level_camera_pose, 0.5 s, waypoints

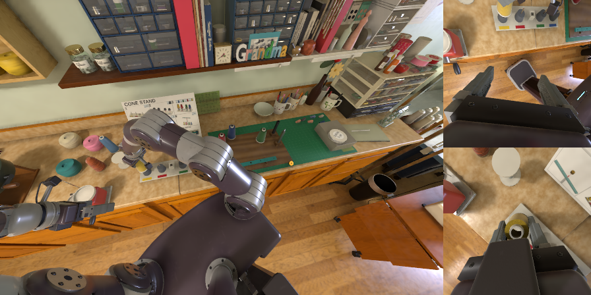R -442 681 371, -39 90 18, 41 0 91, 47. L -433 548 119, 25 90 36, 97 -22 -12, 94. Base. Head -38 56. Camera 827, 0 83 56, 100 0 0
R389670343461590518541500591047 L392637280525590536597478488094 B500500500 E500500

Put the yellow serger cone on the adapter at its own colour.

R389684343461590518541500591037
